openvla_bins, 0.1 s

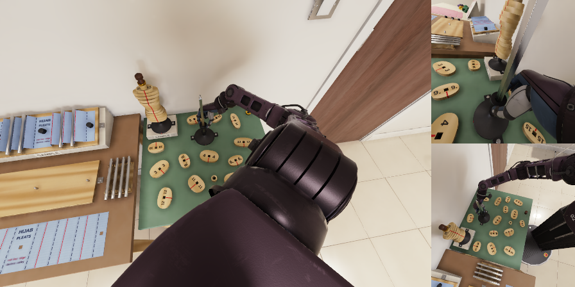R -53 -87 771, -22 76 61, -85 -45 26, 17, tips 12 19 104, 12 59 105, 5 38 53, -8 36 47, -19 35 43. Base. Head -49 61. Camera 730, 0 -49 -87

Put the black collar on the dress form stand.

128 131 134 128 128 128 7 128 128 128 128 128 128 128 128 128 128 128 128 128 128 128 128 128 128 128 128
